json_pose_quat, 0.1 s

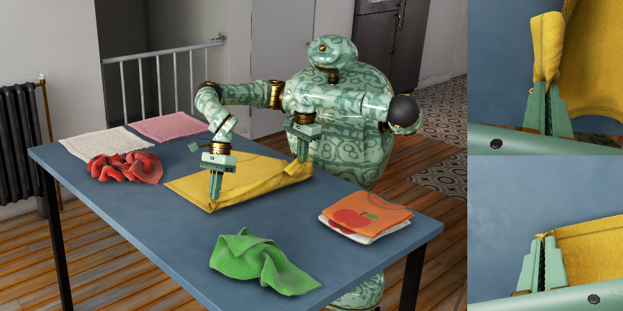R 727 -111 855, 38 10 -92, -27 -94 -22, 3. L 431 21 901, 0 -1 -100, -38 -92 0, 3. Base. Camera 1796 669 1553, -76 -51 -40, -56 83 0
{"right": {"position": [0.727, -0.111, 0.855], "rotation": [0.082, -0.966, 0.157, -0.186], "gripper": 0.003}, "left": {"position": [0.431, 0.021, 0.901], "rotation": [0.003, 0.981, -0.195, 0.002], "gripper": 0.003}, "base": [0.000, 0.000, 0.000]}

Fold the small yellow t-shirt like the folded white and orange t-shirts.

{"right": {"position": [0.725, -0.120, 0.856], "rotation": [0.111, -0.963, 0.162, -0.187], "gripper": 0.001}, "left": {"position": [0.424, 0.000, 0.902], "rotation": [0.003, 0.987, -0.160, 0.002], "gripper": 0.002}}
